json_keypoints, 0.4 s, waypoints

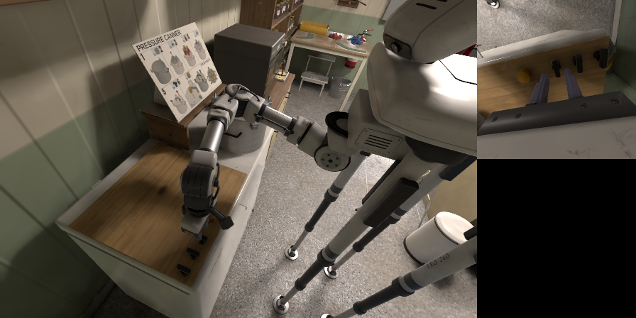R 541 343 934, 0 0 -100, 0 100 0, 30. Base. Camera 380 608 1528, 20 -69 -69, -93 -36 9
{"arm": {"points": [541.3, 343.0, 1054.1, 541.4, 318.2, 934.1, 541.4, 368.0, 934.1]}, "base": [0.0, 0.0, 0.000]}

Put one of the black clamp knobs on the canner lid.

{"arm": {"points": [541.7, 342.8, 1018.7, 541.6, 318.0, 898.7, 542.0, 367.8, 898.8]}}
